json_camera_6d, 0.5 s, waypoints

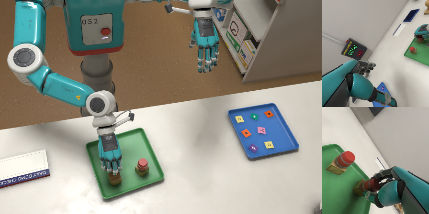R -113 146 829, -4 74 67, 32 65 -69, 20, tips 10 16 82, 14 46 83, 3 46 83, -8 39 81, -18 40 72. L 82 -114 759, -11 59 80, -26 -79 55, 63, tips 10 8 81, 14 -69 82, 3 -70 83, -8 -70 80, -19 -69 68. Camera 821, 11 -59 -80
{"right": {"position": [-0.113, 0.146, 0.829], "rotation": [0.947, -0.186, 0.262, 0.319, 0.645, -0.694], "gripper": 0.020, "thumb": [0.010, 0.016, 0.082], "index": [0.014, 0.046, 0.083], "middle": [0.003, 0.046, 0.083], "ring": [-0.008, 0.039, 0.081], "little": [-0.018, 0.040, 0.072]}, "left": {"position": [0.082, -0.114, 0.759], "rotation": [-0.958, 0.149, -0.243, -0.263, -0.795, 0.547], "gripper": 0.063, "thumb": [0.010, 0.008, 0.081], "index": [0.014, -0.069, 0.082], "middle": [0.003, -0.070, 0.083], "ring": [-0.008, -0.070, 0.080], "little": [-0.019, -0.069, 0.068]}}

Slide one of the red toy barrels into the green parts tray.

{"right": {"position": [-0.115, 0.106, 0.881], "rotation": [0.947, -0.186, 0.262, 0.319, 0.646, -0.693], "gripper": 0.006, "thumb": [0.012, 0.033, 0.076], "index": [0.013, 0.033, 0.079], "middle": [0.002, 0.038, 0.080], "ring": [-0.008, 0.038, 0.081], "little": [-0.018, 0.040, 0.072]}, "left": {"position": [0.082, -0.115, 0.759], "rotation": [-0.959, 0.150, -0.242, -0.263, -0.794, 0.548], "gripper": 0.063, "thumb": [0.010, 0.008, 0.081], "index": [0.014, -0.069, 0.082], "middle": [0.003, -0.070, 0.083], "ring": [-0.008, -0.070, 0.080], "little": [-0.019, -0.069, 0.068]}}
